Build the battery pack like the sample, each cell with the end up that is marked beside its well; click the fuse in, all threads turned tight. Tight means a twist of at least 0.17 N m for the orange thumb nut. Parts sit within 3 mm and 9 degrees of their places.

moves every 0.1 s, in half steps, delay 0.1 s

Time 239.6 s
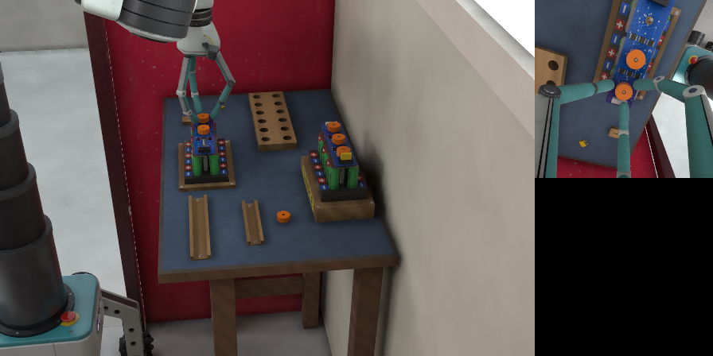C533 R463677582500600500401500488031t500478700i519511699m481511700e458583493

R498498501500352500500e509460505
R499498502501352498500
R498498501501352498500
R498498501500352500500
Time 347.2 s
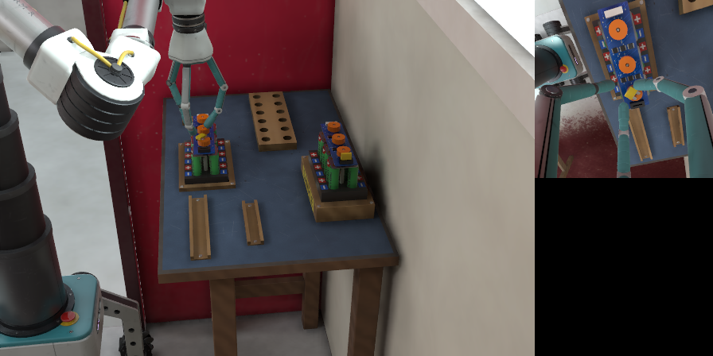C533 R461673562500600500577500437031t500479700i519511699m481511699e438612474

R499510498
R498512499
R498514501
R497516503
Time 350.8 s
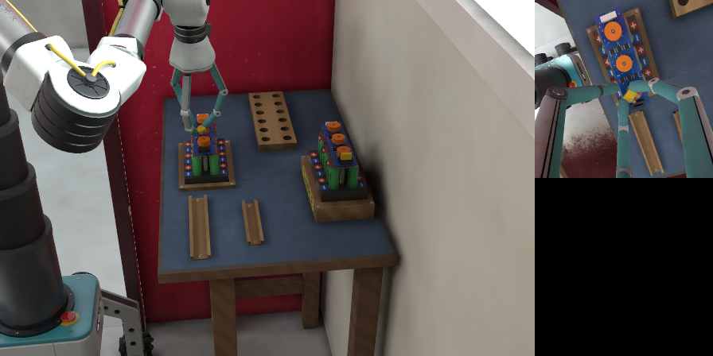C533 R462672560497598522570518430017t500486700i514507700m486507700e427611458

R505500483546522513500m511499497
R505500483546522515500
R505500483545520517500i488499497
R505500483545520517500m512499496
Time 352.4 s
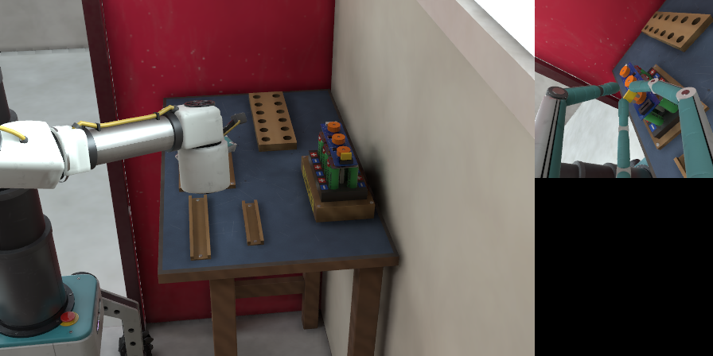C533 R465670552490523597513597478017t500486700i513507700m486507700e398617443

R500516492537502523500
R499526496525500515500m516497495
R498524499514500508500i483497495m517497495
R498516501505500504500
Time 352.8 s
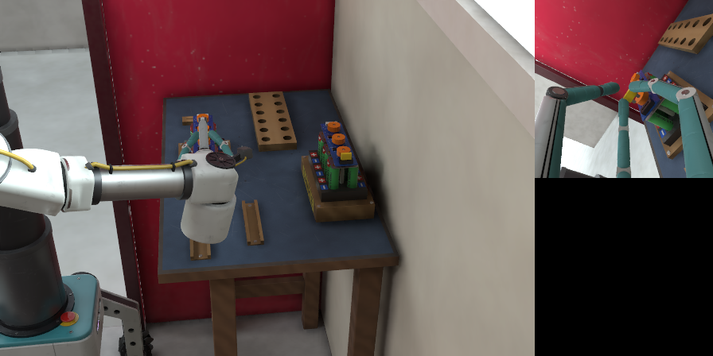C533 R466672551490502599501600498017t500486700i513507700m486507700e398626451

Ri483497494
Rm518497494
hold
Ri483497494
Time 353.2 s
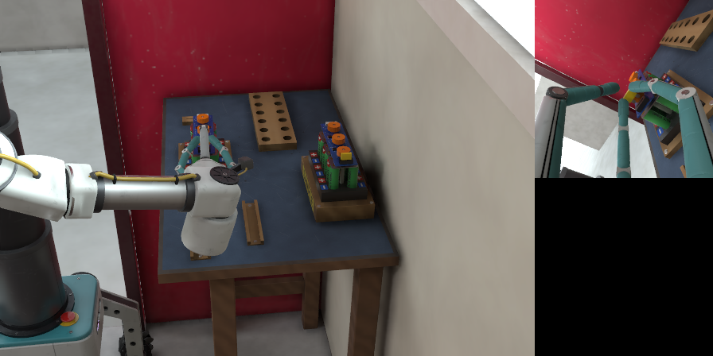C533 R466674551490500600500600500016t500486700i513507700m486507700e398627452

R498498501i482497494m519497494
R496500499
R494500498502500499500
Ri482498494
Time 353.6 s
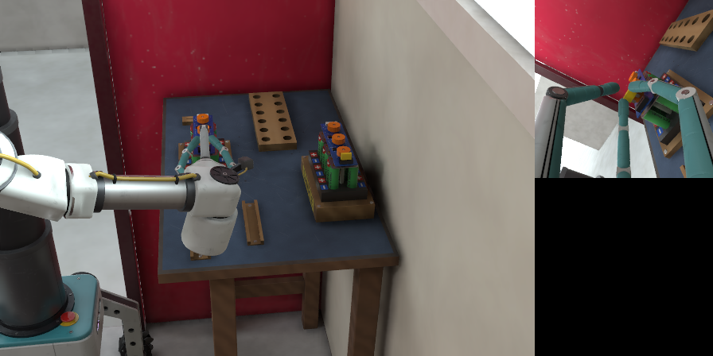C533 R466674551490500600500600500016t500486700i513507700m486507700e398627452

Rm520496493
Ri481498494
hold
R498498501m521496493
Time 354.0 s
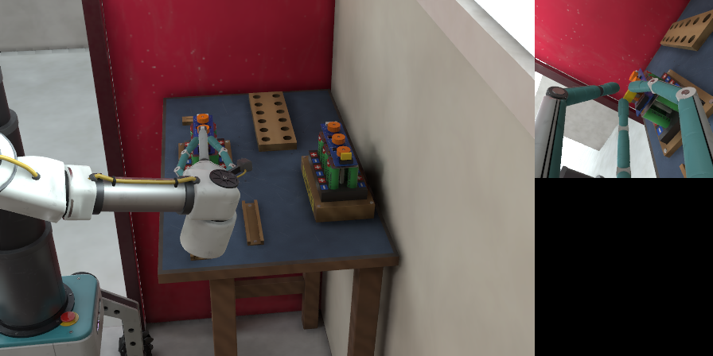C533 R465674550490499600500600501016t500486700i513507700m487507700e398627452

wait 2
R498498499i480498494m522496493
R498500499
R498502499
R498502501i479498493
R498504501m522496492
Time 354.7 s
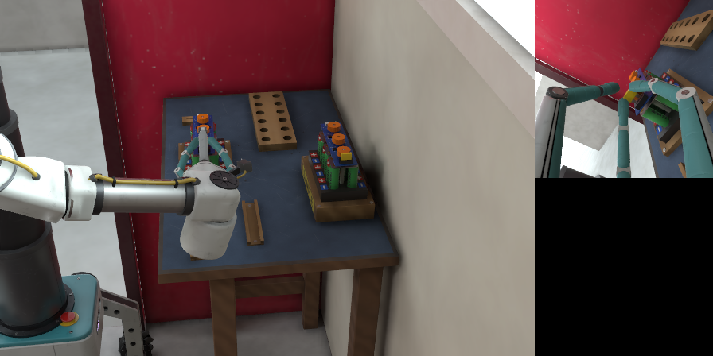C533 R465675550490499600500600501016t500486700i513507700m487507700e398628452

R498504501
hold
Ri478498492m523497492
hold
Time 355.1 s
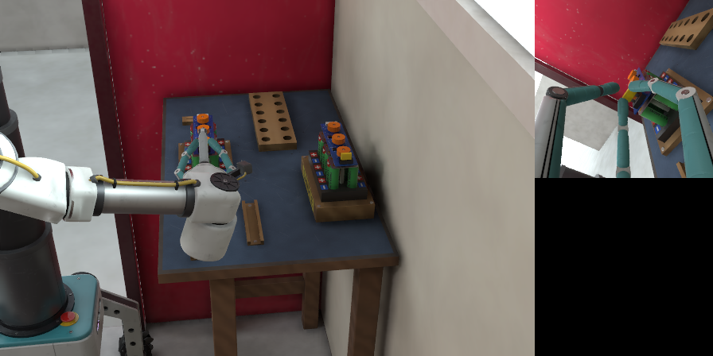C533 R465675550490499600500600501016t500486700i513506700m487506699e398628453

hold
Ri477499493
hold
R497500503m524498492
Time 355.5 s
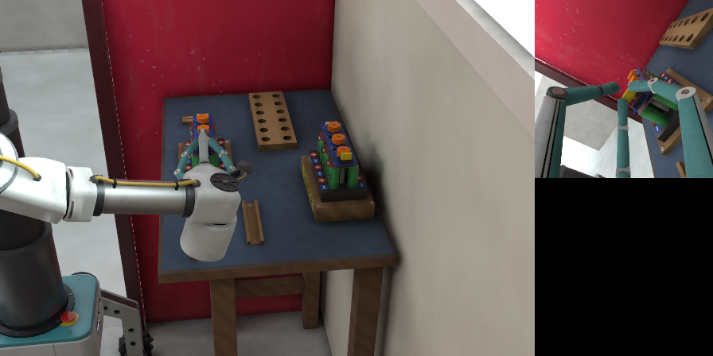C533 R465675550490499600500600501015t500486700i513506700m487506699e398628453

Ri477499492
Ri476499492m524499492
hold
hold
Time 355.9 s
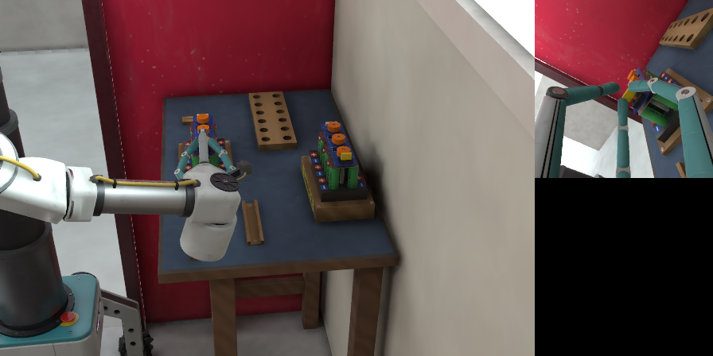C533 R465675550490499600500600501016t500486700i513506700m487506699e398628453

R499502504t500505500i492501498m507501498
R499504504i497501500m503501500
R499506504t500505500i498501500m502501500
R497506503t500505500i498502500m502502500
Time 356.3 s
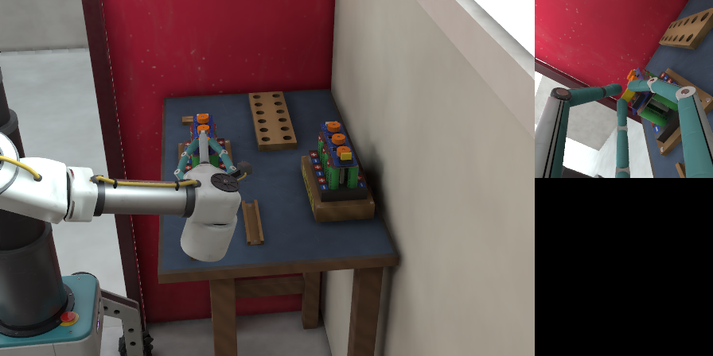C533 R466676550490499600500600501014t500492700i514506700m485506700e398628453

Rt500505500
R497500503t500503499i494498498m506499498
Rt500509496i485493495m515494495
Rt500515493i478489491m522490491
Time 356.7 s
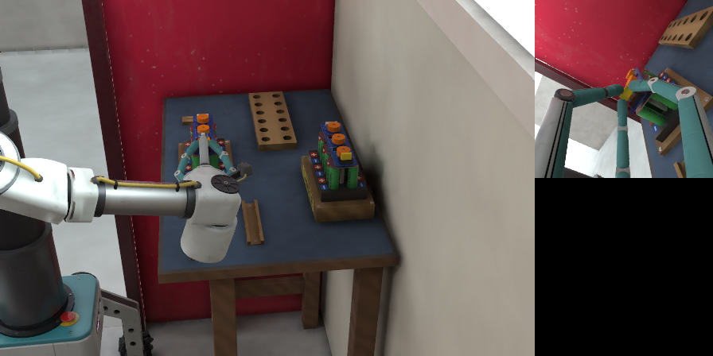C533 R465676551490499600500600501012t500493700i514505700m486505700e398629453

Rt500516492i476489490m523489490
Ri477491490
R498502501t500518492i473489488m527489489
R498506501i472489488
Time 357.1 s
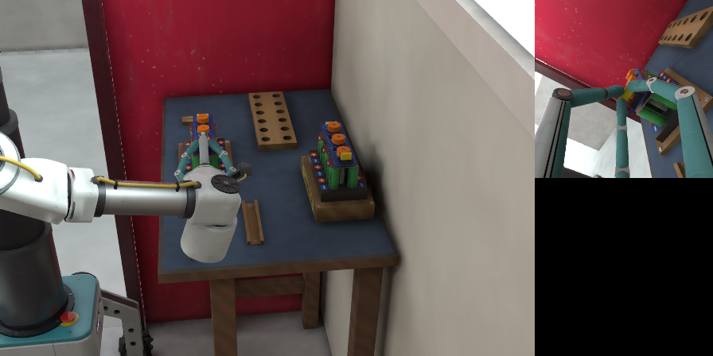C533 R466676550490499600500600501009t500495698i513504699m487504699e399629453

R498508501m528489488
R498512501
hold
R496510501t500519492m528491488
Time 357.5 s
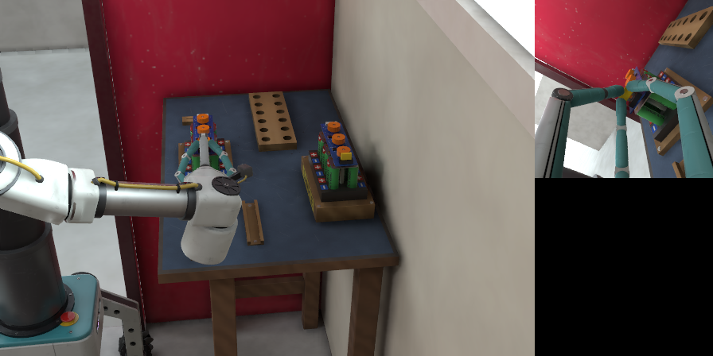C533 R466677550490498600500600502010t500493698i512503699m487503699e399629454

hold
hold
R498510501t500525490i467489485m533489486
R496512501t500526489i466488484m534489485
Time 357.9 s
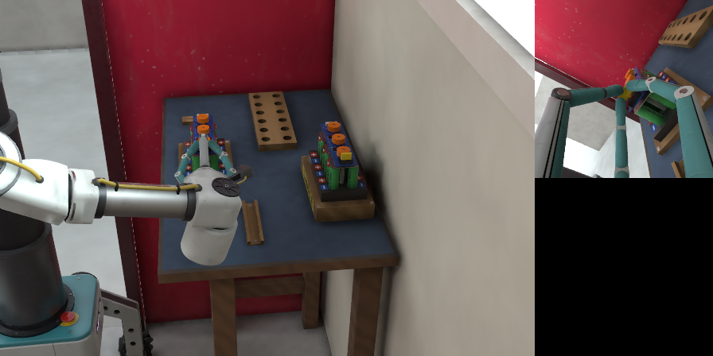C533 R466677550490498600500600502009t500493698i513503699m487502699e399629454

R496516501t500525489
R496516499
hold
R496514499
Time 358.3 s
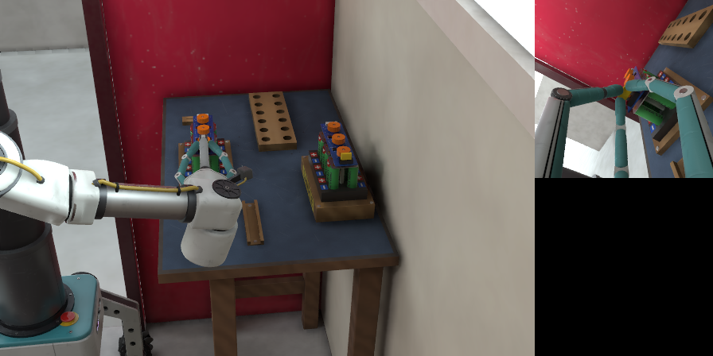C533 R466678550490498599501600502010t500492699i512502699m487502699e399630455

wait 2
R496514501t500530486i461487481m539488481
R496518501t500531486i460487480m540488481
R496520501i461483479m539484479
R494520498496500501500
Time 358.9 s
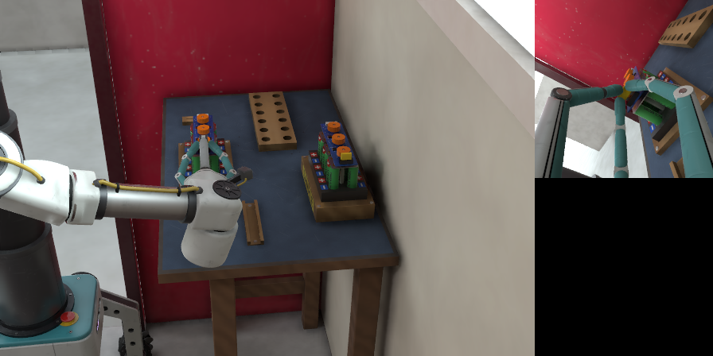C533 R466678551490498599501600502010t500492699i512501699m487501698e399630455

R494520498
hold
hold
hold
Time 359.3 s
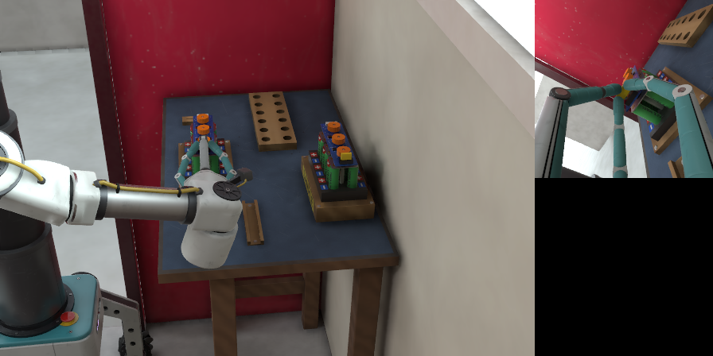C533 R466679551490498599501600502011t500490699i512499698m487499698e399630456

R496518499t500538482i457483476m543484476
R497522497i456483475m544483476
R495524496t500539481m545483475
R495524496
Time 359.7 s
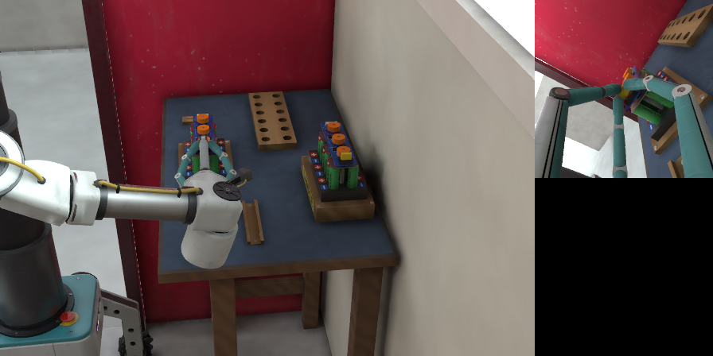C533 R466679550490498599501600502011t500491699i512497698m487497698e399631456

R495522496
hold
hold
R497508497t500530487i466487483m533487483
R496498499t500510497i488496496m512496496e502488486
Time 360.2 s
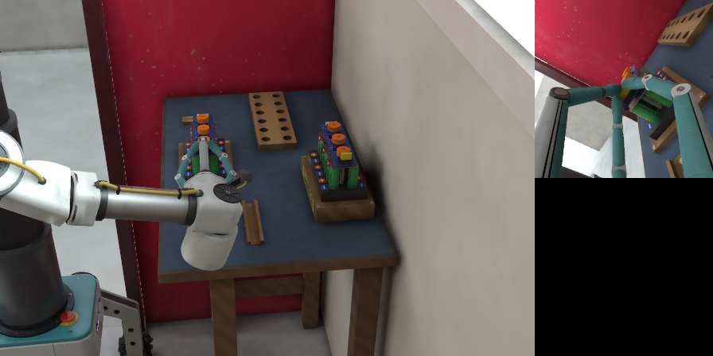C533 R465679551490498599501600503012t500490699i513496698m487496697e399631456

R496486499t500499500i500501500m500501500
R498478501t500499500i501501500m499501500
R498476501t500498500i501500500m499500500
Rt500497500i501500499m499500499
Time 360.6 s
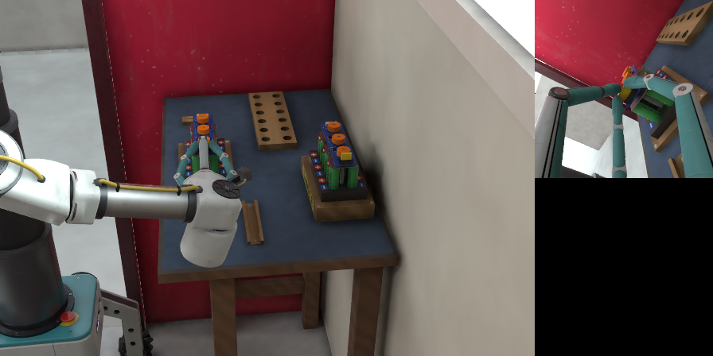C533 R465678550490499600500600501015t500489699i515498699m485497698e399628453

Rt500494500i503504500m496504500
R498494499t500492500i505509501m495509501
R499492496t500493500i503509501m497510501
R499490489i501507500m499508501
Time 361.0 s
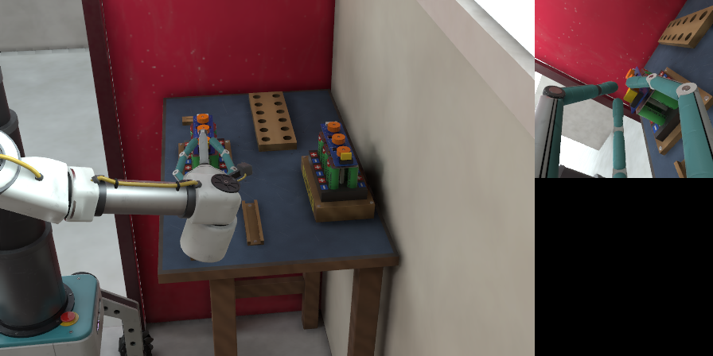C533 R465676550490499600500600501025t500481699i519504699m482504698e399628452

R500484485i500504500
R500478485
R499480489i500501500m500501500
hold
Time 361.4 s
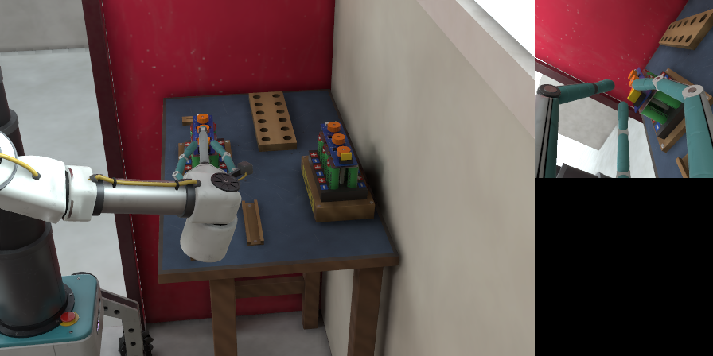C533 R466673548490499600500600501030t500479699i519510699m482510699e398626450

hold
Ri500501500
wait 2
R497482503t500499500i501501500m499501500
R497466503497500495500
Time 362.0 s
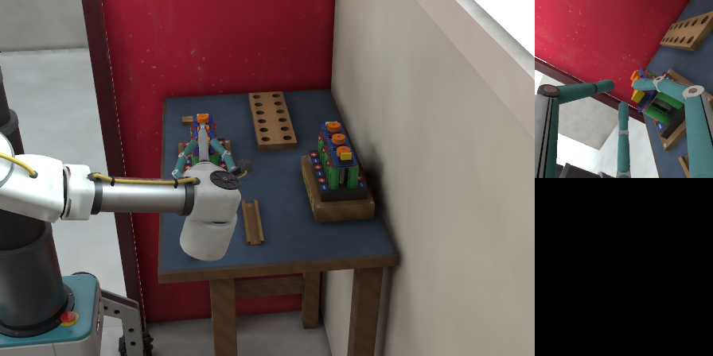C533 R466672547490499600500600501031t500478699i519511699m481510699e398625450

R498458506488498476500
R498462508477496456500
R497472512470494444500
R496480513467492439500
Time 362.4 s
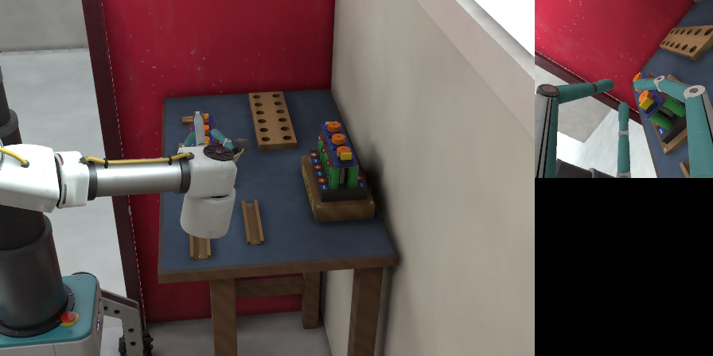C533 R466667548489512599520597490032t500478699i520512699m481511699e397619444

R496486513466488437500
R498488514466484437500
R498490516465480438500
R498490516467478441500
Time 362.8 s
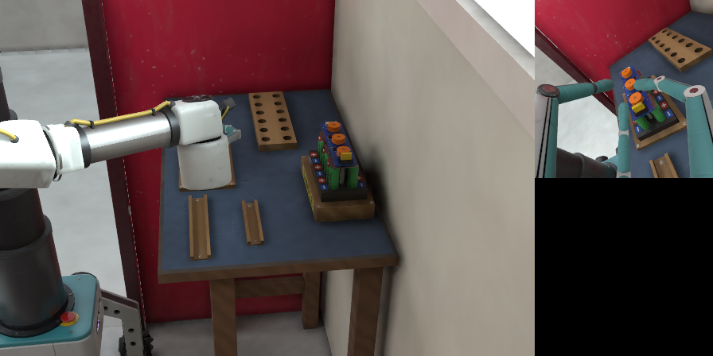C533 R465667550490536593555579475032t500478699i520512699m481511699e398612439

R498488516467474441500
R495490517466470443500
R497490518464468444500
R497490518465466447500
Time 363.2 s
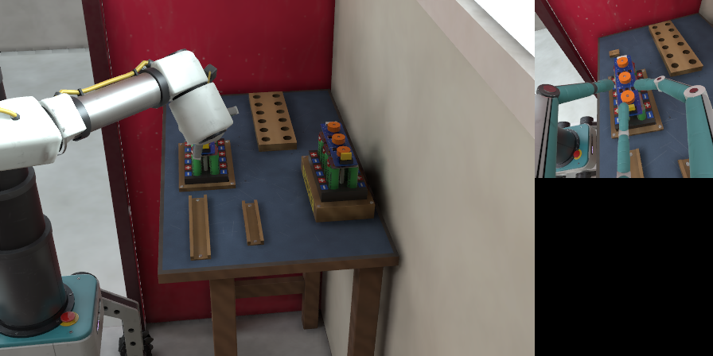C533 R465667552491557581583550474032t500478699i520512699m481511699e401607437

R497490518464462451500
R495492517463458453500
R497492518463456454500
R497492520464454457500
